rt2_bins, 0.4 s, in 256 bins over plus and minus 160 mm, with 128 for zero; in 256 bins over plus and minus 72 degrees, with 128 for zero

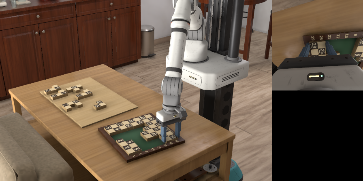R 528 351 28, 0 0 -100, 99 -14 0, 54. Base. Camera 1389 1277 835, -54 -72 -43, -80 60 -2

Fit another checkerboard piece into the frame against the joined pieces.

0 128 128 128 128 128 128 94 128 128 128
